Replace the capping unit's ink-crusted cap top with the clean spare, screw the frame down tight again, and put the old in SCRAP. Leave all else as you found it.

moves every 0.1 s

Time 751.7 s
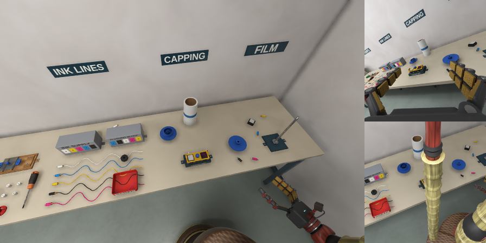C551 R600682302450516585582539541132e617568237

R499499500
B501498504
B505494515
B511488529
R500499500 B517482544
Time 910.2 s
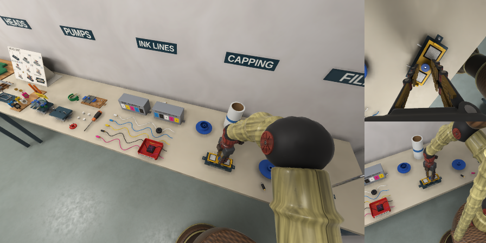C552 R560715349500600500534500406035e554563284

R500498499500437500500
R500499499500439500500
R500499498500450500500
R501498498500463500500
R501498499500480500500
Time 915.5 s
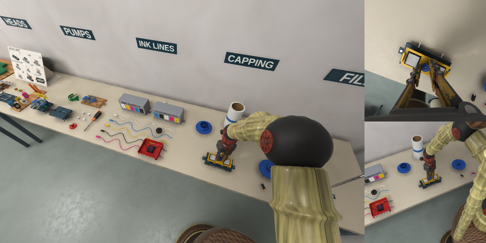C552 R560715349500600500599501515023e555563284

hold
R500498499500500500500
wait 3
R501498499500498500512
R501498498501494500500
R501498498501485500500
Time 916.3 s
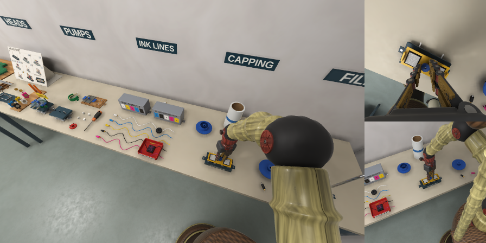C552 R560715349500600500598500521023e555563284

R501498498500475500500
R501498499500459500500
R501498499500446500500
R501499499500439500500
R500499498500438500500
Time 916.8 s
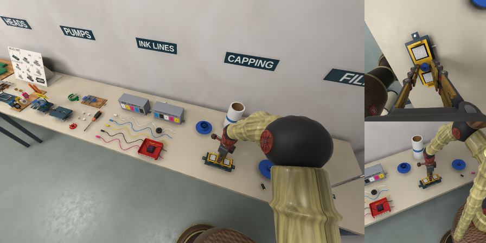C552 R560715349500600500550500587035e554563284

R500498498500437500500
R500498498500437501500
R500498499500437501500
R501499499500438500500
R501498499501437500500
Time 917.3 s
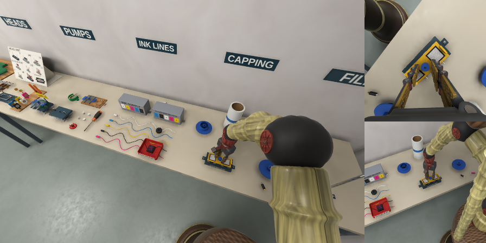C552 R560715349500600500454500589035e554563284

R500498499500437501500
R500498499500437501500
R500498499500438500500
R500498498500438500500
R500498499500437500500
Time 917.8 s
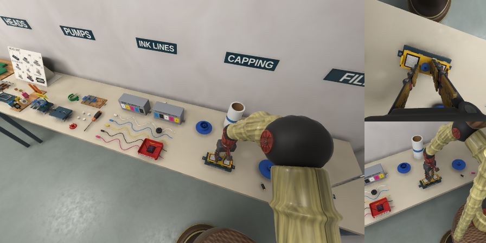C552 R560715349500600500401500487035e554563284

R501499499500437500500
R501498499500437500500
R500498498500437501500
R500498498500437501500
R500499499501438500500
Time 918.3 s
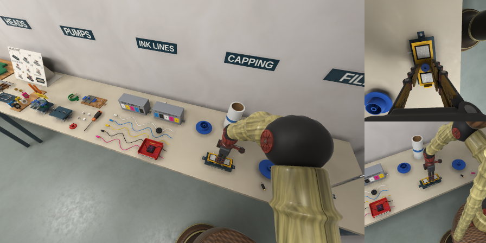C552 R560715349500600500468500405035e555563284

R500498499501438500500
R500498499500437500500
R501498499500437500500
R500499499500437500500
R500498498500440501500
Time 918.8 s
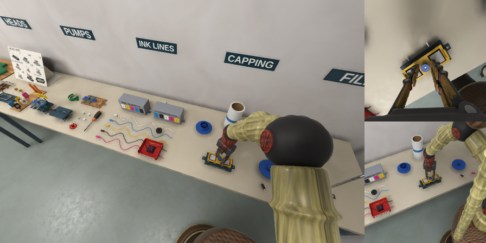C552 R560715349500600500571500429035e554563284

R500498498500450500500
R501498499500463500500
R500498499500479500500
hold
hold
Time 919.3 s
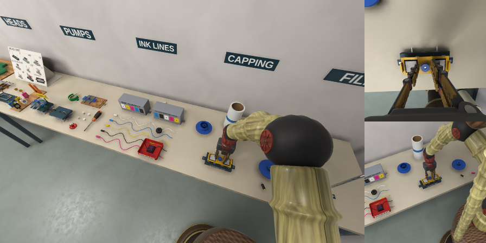C552 R560715349500600500595500468035e554563284

hold
R501499498500500500485
hold
hold
R500498499
hold
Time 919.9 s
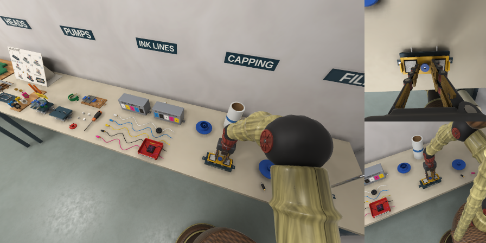C552 R560715349500600500595500468031e554563284

hold
hold
hold
hold
R501498498500501500495
R501498498500507500500
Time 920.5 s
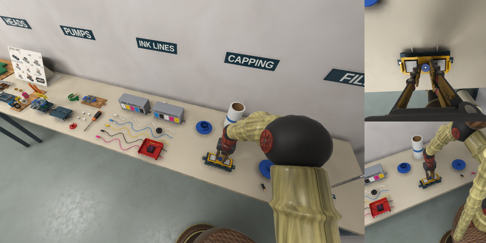C552 R560715349500600500594500467024e555563284

R501498498501519500500
R501498498501534500500
R501498498500550500500
R501498498500560500500
R501498498500563500500
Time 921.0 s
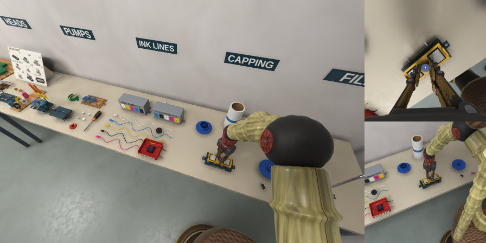C552 R560715349500600500555500416023e555563284

R501498498500563500500
R501498498500563500500
R501498498500564500500
R501498498500564500500
R501498498500563500500
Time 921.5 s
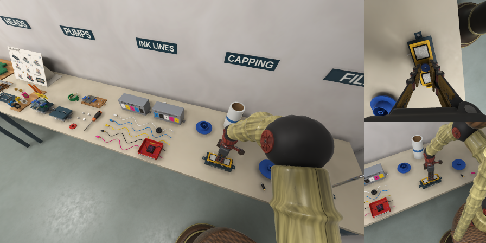C552 R560715349500600500439500421023e555563284

R500498499500563500500
R500498499500563500500
R500498499500563500500
R500498499500563500500
R500498499500563500500
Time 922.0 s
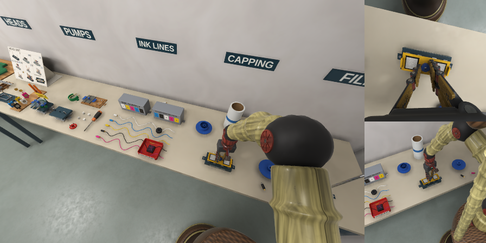C552 R560715349500600500402500519023e555563284

R501498499500563500500
R501498500500563500500
R501498500500563500500
R501498500500563499500
R501498500500563499500
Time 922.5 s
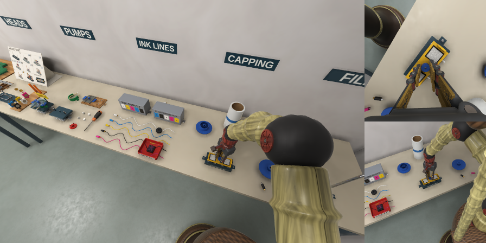C552 R560715349500600500474500597023e555563285

R501498500500563499500
R501498500500563500500
R501498500500563500500
R502498499500563499500
R502498499500563499500
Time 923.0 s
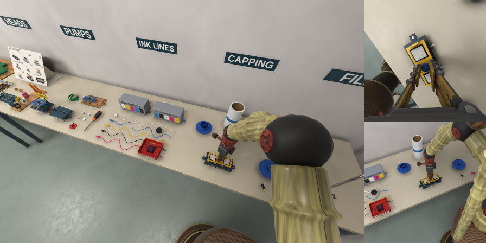C552 R560715349500600500576500566023e555563285

R502498499500556499500
R502498499500544499500
R502498499500529499500
hold
hold
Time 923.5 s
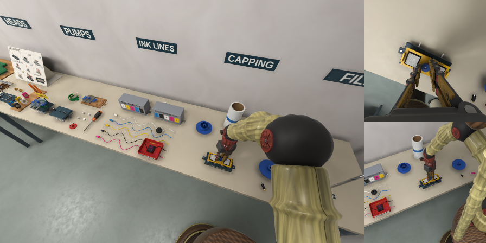C552 R560715349499600500599501515023e555563285

R502498499500500499500
hold
hold
R500498499500500500500
hold
hold
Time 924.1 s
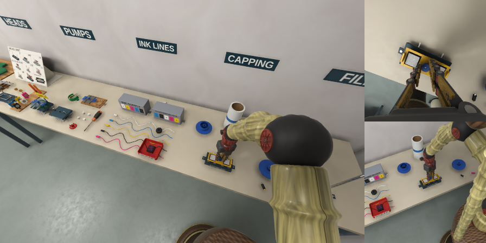C552 R560715349499600500599501514023e555563285

hold
R500498499500500500500
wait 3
R501498499500497500512
R502498499501493500500
R502498499501485500500
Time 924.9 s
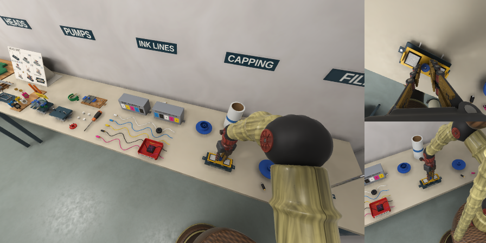C552 R560715349500600500598500521027e555563285

R502498498500475500500
R501499498500459500500
R500498498500446500500
R500498498500439500500
R500498498500438500500
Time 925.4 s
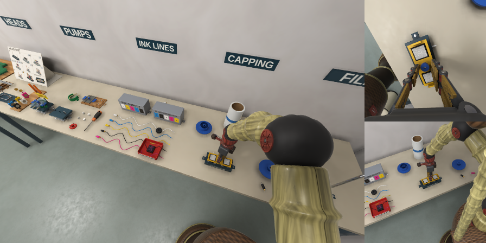C552 R560715349500600500550500587035e555563285

R500499499500437500500
R500499499500437500500
R500498499500437501500
R500498498500438501500
R501498498500438501500
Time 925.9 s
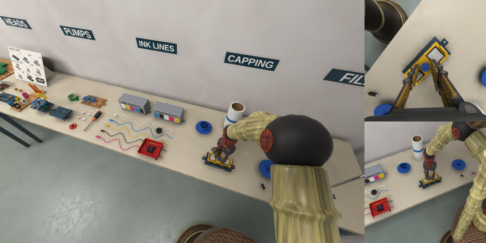C552 R560715349500600500445500583035e555563285

R501498499500437500500
R501498499501437500500
R500498499501437500500
R500499498500437500500
R500498499500437500500
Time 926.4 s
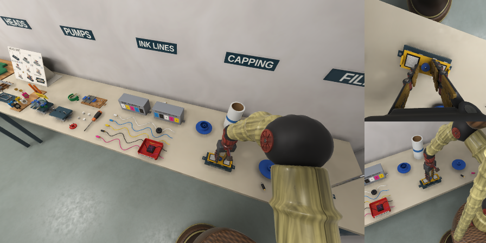C552 R560715349500600500401500487035e554563285

R500498499500438500500
R500498499500438500500
R500499498500437500500
R501499499500437500500
R501498499500437500500
